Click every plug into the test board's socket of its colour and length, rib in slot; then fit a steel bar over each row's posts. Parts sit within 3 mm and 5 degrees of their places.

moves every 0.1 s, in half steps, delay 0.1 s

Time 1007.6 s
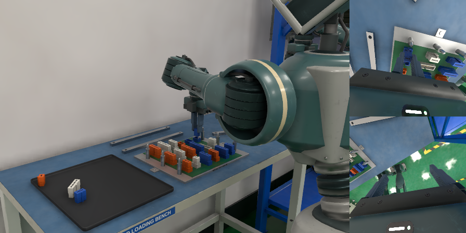C517 R617557564500600500591500541110e680532539 L519610561499600500567500426019e500540490

L500516500
L500520500
L500522500
L500524500
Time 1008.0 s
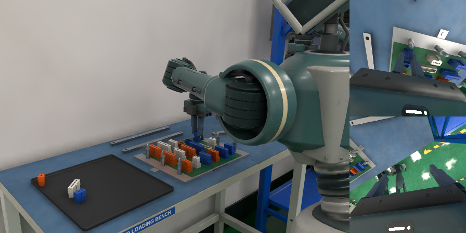C517 R617557564500600500591500541110e680532539 L519614561500600500567500426019e500542490

L500526500
L499524498
hold
L499510498
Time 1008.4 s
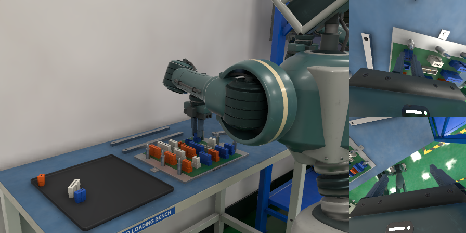C517 R617557564500600500591500541110e680532539 L519615561499600500567501426019e500543490

L499500498
L499498498
hold
hold
hold
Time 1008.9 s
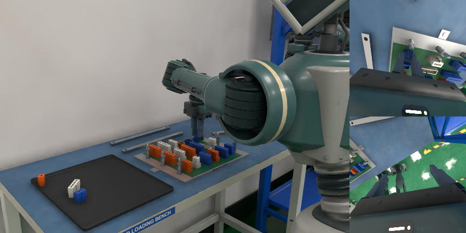C517 R617557564500600500591500541110e680532539 L519615561500600500567501426019e500543490

L500498500499502498510
L500498500499502498506
L500498500500500500500
L500500500
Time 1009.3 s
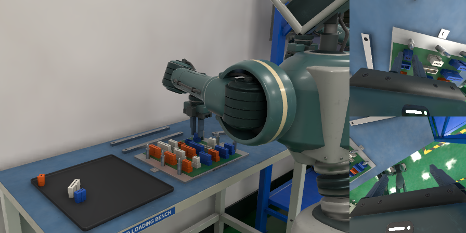C517 R617557564500600500591500541110e680532539 L519615560500600500567500425025e500543490

L500496500
L500480500
L498462497500498500500
L489452486500494500500
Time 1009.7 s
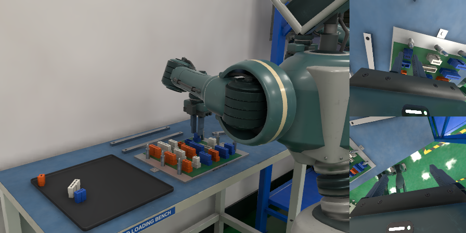C517 R617557564500600500591500541110e680532539 L519612560500600500567500426025e499542490

L476452468500486500510
L454470441500474500500
L434490416500464500500
L421498403500456500500e409470418
